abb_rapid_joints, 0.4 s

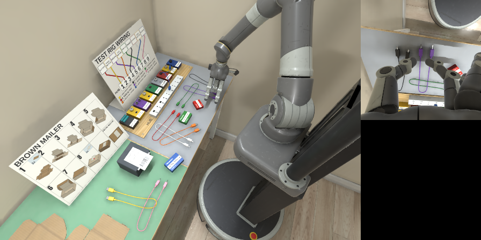R joints 51 41 26 117 -44 35 -118, 472 -226 865, 0 0 -100, -33 94 1, 20, tips 0 -22 175, 30 125 157, 0 21 178, -30 122 159. Torso joints 812. Base. Camera 64 595 1777, 37 -44 -82, -76 -65 0
MoveAbsJ [51.3,40.9,26.3,117.1,-44.0,34.9,-117.7], vmax, fine, tool0;
g_MoveTo 20.4;
Set_thumb [0.0,-22.5,175.3];
Set_index [30.3,124.7,156.9];
Set_middle [0.0,21.3,177.9];
Set_ring [-30.3,122.0,159.4];
Set_torso [812.1];
Set_base [0.0,0.0,0.0];

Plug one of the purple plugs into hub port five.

MoveAbsJ [50.5,42.0,25.3,116.8,-44.7,33.7,-116.5], vmax, fine, tool0;
Set_thumb [0.0,-22.9,175.4];
Set_index [30.3,124.6,157.6];
Set_middle [0.0,21.1,178.6];
Set_ring [-30.3,126.0,155.5];
Set_base [0.2,0.0,0.0];
